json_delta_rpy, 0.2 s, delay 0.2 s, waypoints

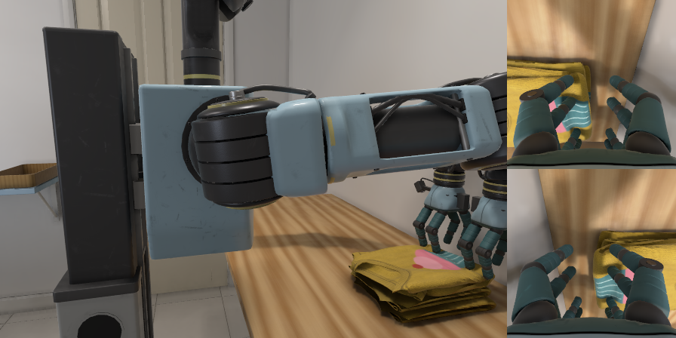R 587 -107 854, 0 0 -100, -100 -1 0, 49, tips 19 -33 131, 19 33 131, -19 33 131, -19 -32 131. L 582 8 854, 0 0 -100, 100 0 0, 49, tips 19 33 131, 19 -33 131, -19 -32 131, -19 32 131. Base. Camera 5 -548 1140, 24 96 -17, 97 -24 0

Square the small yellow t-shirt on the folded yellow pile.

{"right": {"position": {"x": -0.2, "y": -0.4, "z": 10.0}, "rotation": {"roll": 0.2, "pitch": 0.3, "yaw": 0.0}, "grip": 0.45, "thumb": {"thumb_x": 0.0, "thumb_y": -0.2, "thumb_z": 0.0}, "index": {"index_x": 0.0, "index_y": 0.3, "index_z": 0.0}, "middle": {"middle_x": 0.0, "middle_y": 0.6, "middle_z": 0.0}, "ring": {"ring_x": 0.0, "ring_y": -0.4, "ring_z": 0.0}}, "left": {"position": {"x": 0.1, "y": 0.0, "z": 10.1}, "grip": 0.45, "thumb": {"thumb_x": 0.0, "thumb_y": 0.2, "thumb_z": 0.0}, "index": {"index_x": 0.0, "index_y": -1.0, "index_z": 0.0}, "middle": {"middle_x": 0.0, "middle_y": -0.3, "middle_z": 0.0}, "ring": {"ring_x": 0.0, "ring_y": 0.1, "ring_z": 0.1}}, "base": {"forward": -0.1, "left": 0.2, "turn_left": 0.0}}
